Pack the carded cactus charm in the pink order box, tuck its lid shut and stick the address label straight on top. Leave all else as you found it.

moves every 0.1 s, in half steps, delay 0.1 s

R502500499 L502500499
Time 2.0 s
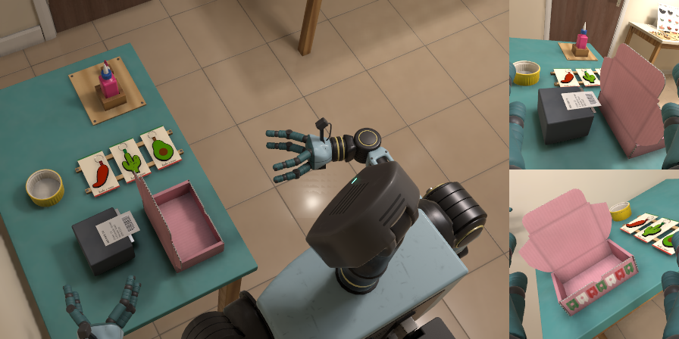C561 R543838450401507488492538592112t519434631i519566631m481566631r481434631e629822388 L452826362493507599597478509112t519566631i519434631m481434631r481566631e527813279

B500497503
B500491511
B501482521
B501472531
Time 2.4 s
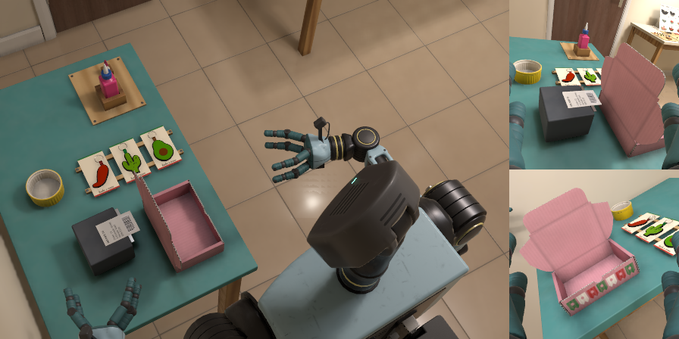C561 R542838450401507486490538592112t519434631i519566631m481566631r481434631e630822390 L453826360491507599597478511112t519566631i519434631m481434631r481566631e529813280

L508496504 B502463541
B503455549
B503449556
B504444563
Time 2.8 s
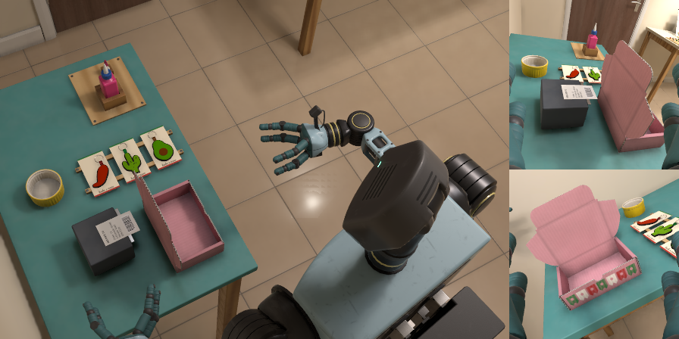C561 R541838456404507473478538590112t519434631i519566631m481566631r481434631e635822405 L465826355478507597595478523112t519566631i519434631m481434631r481566631e548813284

B505440568
B505437571
B505436572
R501500502 B506435572
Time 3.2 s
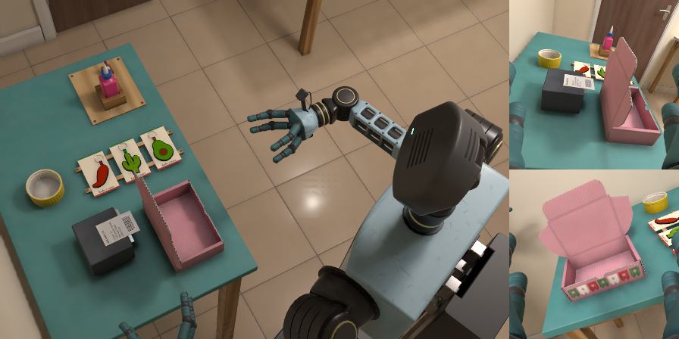C561 R537838463412507454459538583112t519434631i519566631m481566631r481434631e639822433 L483826348458507590588478543112t519566631i519434631m481434631r481566631e579813296

B506437571
B505440568
B504444563
B503449557
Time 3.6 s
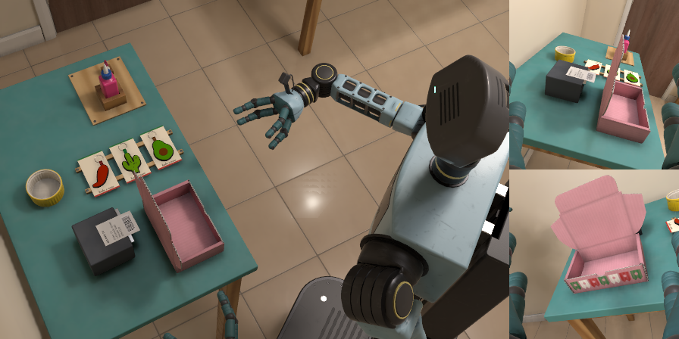C561 R531838471424507436443538573112t519434631i519566631m481566631r481434631e637822462 L503826347439507579577478561112t519566631i519434631m481434631r481566631e608813316

B503455550
B502463542
B501471532
B501480522
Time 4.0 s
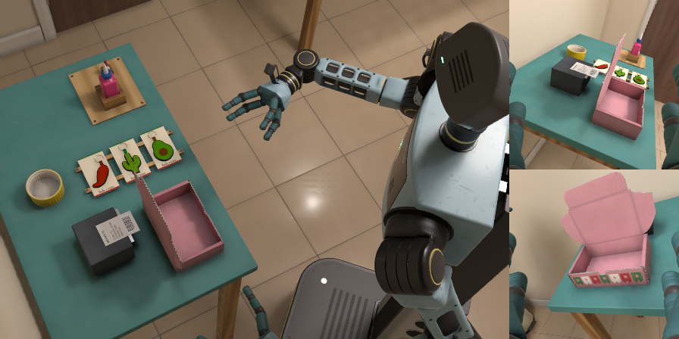C561 R526838475434507426433538563112t519434631i519566631m481566631r481434631e632822483 L517826348428507570567478571112t519566631i519434631m481434631r481566631e626813334

B501490512
B501495506
B502492510
B505484520
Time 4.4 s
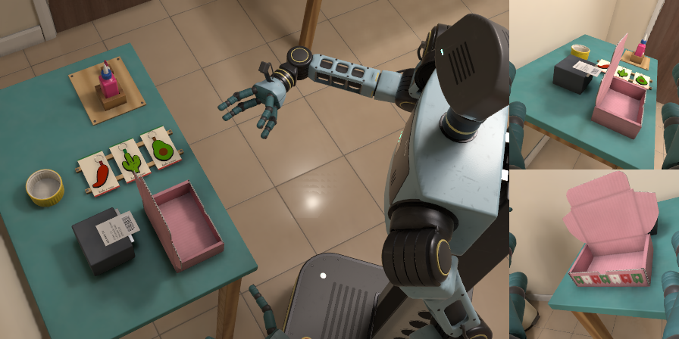C561 R524838474436507423430538561112t519434631i519566631m481566631r481434631e630822489 L519826348426507567564478573112t519566631i519434631m481434631r481566631e630813340

B509475532
R501502512 B512467542
B515460551
B518454559
